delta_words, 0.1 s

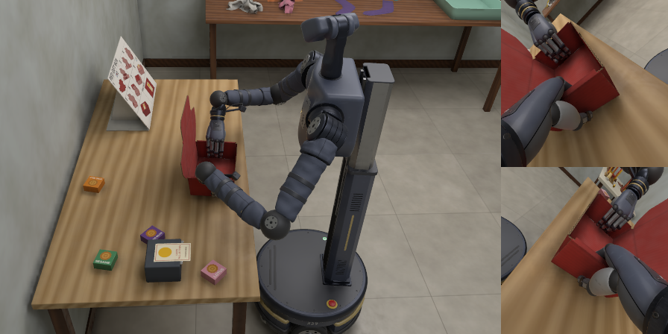R -80 1253 1655, -2 100 -7, -1 -7 -100, 5, tips 16 45 122, 21 65 125, 5 66 124, -13 65 122, -27 87 110. L -90 1258 1408, 0 100 3, -3 3 -100, 5, tips 16 -41 124, 21 -60 125, 4 -61 124, -13 -63 121, -27 -61 109. Base. Camera 2069, 3 62 78, 100 -4 0

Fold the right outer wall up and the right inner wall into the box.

R right 1 away 1 tipaway 0 close 5t501514494i499490497m500497499r500498499l500501500 L away 2 tipaway 0 close 5t502486495i500511496m500501499r501501500l500502500 B546498440
